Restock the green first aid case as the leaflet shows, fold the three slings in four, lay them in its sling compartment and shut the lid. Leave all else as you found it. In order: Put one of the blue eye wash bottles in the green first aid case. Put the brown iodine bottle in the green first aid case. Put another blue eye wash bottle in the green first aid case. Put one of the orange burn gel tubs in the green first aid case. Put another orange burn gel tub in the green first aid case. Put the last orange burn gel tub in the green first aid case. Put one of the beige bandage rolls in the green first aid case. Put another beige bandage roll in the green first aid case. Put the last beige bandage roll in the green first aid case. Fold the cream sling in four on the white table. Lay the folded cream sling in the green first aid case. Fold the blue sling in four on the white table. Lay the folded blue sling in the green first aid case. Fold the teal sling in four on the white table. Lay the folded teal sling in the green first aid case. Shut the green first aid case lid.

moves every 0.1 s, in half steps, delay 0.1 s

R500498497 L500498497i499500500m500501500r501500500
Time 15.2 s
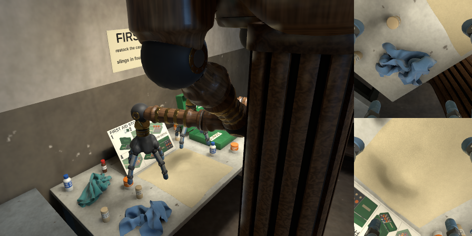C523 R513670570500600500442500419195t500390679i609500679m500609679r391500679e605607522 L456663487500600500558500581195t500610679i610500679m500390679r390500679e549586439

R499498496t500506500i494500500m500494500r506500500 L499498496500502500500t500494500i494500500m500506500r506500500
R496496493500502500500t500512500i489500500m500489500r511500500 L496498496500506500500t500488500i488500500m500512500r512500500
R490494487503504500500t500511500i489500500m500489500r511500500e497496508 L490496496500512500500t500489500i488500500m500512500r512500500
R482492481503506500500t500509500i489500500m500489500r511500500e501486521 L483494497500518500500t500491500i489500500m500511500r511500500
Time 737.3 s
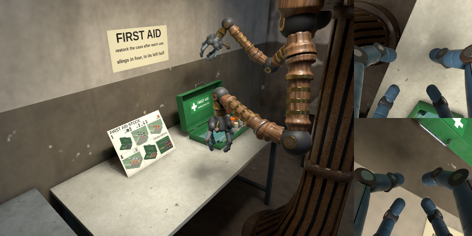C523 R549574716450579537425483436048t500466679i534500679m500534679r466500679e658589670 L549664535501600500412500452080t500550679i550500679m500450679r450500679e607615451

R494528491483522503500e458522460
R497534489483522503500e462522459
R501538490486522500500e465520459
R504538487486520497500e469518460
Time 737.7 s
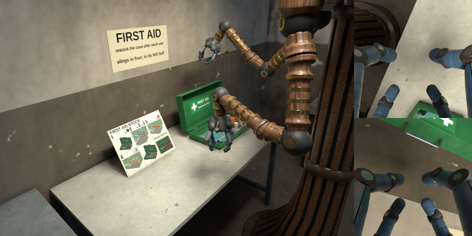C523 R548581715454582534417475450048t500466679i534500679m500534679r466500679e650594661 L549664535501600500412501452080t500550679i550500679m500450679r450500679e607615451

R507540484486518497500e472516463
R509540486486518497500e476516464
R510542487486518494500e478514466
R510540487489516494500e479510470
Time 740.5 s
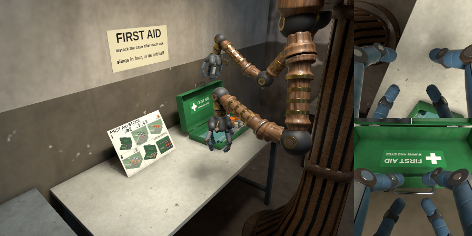C523 R556610705477595521403478492048t500466679i534500679m500534679r466500679e639604638 L548664534501600500412501452080t500550679i550500679m500450679r450500679e607615451

R484510515496500496500
R476516521496500496500
R469522528494500494500
R466524531493500493500
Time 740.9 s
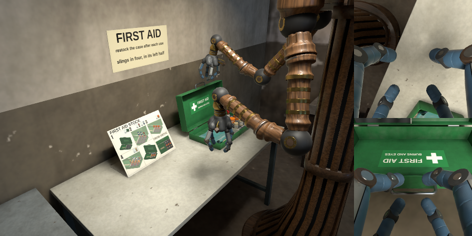C523 R552613708480596518402481493048t500466679i534500679m500534679r466500679e635601641 L548664534501600500412501452080t500550679i550500679m500450679r450500679e607615451

R464522532493500493500
R463522531493500493500
R467520527494500494500
R474516522496500496500
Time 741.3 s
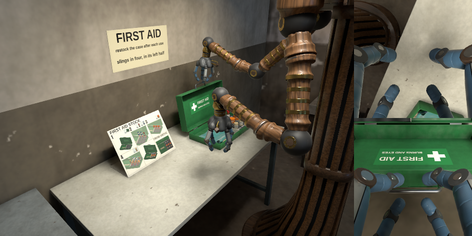C523 R543620716487599511401488495048t500466679i534500679m500534679r466500679e628592647 L548664535501600500412501452080t500550679i550500679m500450679r450500679e607615451

R483510514497500497500
R490506507499500499500
R497502503
hold
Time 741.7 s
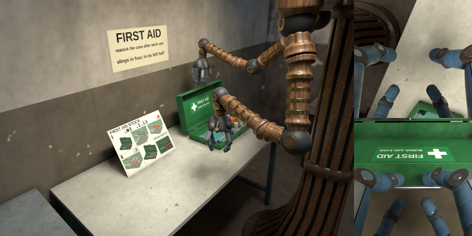C523 R539622719490599509401491495048t500466679i534500679m500534679r466500679e623586651 L548664535501600500412501452080t500550679i550500679m500450679r450500679e607615451

hold
hold
R503500500
R501502501
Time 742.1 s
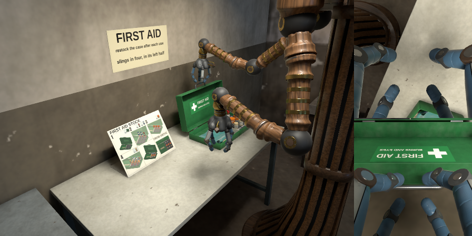C523 R539622719490599509401490495048t500466679i534500679m500534679r466500679e623586651 L549664534501600500412501452080t500550679i550500679m500450679r450500679e607615451

R500506500
R501508499
R501510499
R503510500
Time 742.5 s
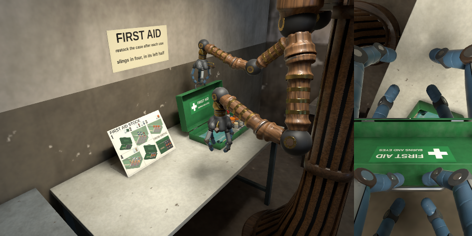C523 R539624720490599509401490495048t500466679i534500679m500534679r466500679e623586651 L548664535501600500412501452080t500550679i550500679m500450679r450500679e607615451

R503510500
R501508499
R500508500
R500510500
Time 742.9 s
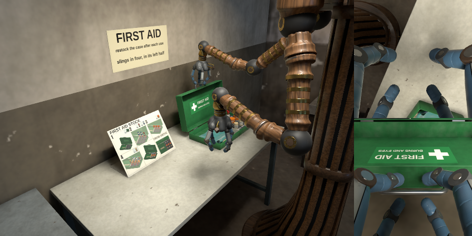C523 R538627720490599509401490495048t500466679i534500679m500534679r466500679e624587650 L548664535501600500412501452080t500550679i550500679m500450679r450500679e607615451

R503510500
R503508500
R501508499
R501508499
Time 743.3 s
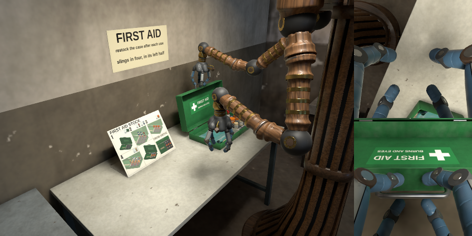C523 R538629720490599509401490495048t500466679i534500679m500534679r466500679e624587650 L548664534501600500412501452080t500550679i550500679m500450679r450500679e607615451

R501506499
R501502501
hold
Rt500499500
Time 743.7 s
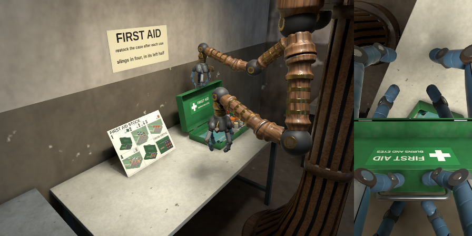C523 R538630720490599509401491495048t500467679i534500679m500534679r466500679e624587650 L549664534501600500412501452080t500550679i550500679m500450679r450500679e607615451

hold
Ri499500499
Rt500503500i495500500m500495500r504500500
Rt500504500m500494500r505500500
Rt500504500i495500500r505500500
Rt500504501i494500500m500494500r505500500
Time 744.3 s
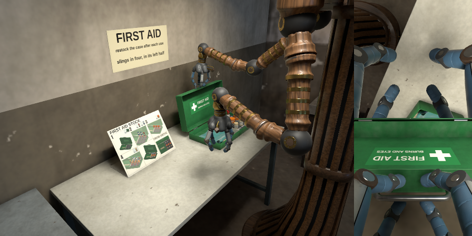C523 R538630720490599509401491495040t500470678i530500679m500530679r469500679e624587650 L548664535501600500412501452080t500550679i550500679m500450679r450500679e607615451

Rt500504501i494500500m500494500r505500500
Rt500504501i495500500m500494500r505500500
Rt500506500i494500500m500494500r506500500
Rt500506500i494500500m500494500r506500500
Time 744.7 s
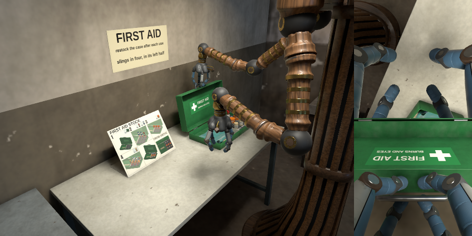C523 R538630720490599509401490495029t500475679i524500679m500524679r475500679e624587650 L548664534501600500412501452080t500550679i550500679m500450679r450500679e607615451

Rt500506499i494500499m500494499r506500499
Rt500506499i494500499m500493499r506500499
Rt500506500i494500500m500494500r506500500
Rm500495500
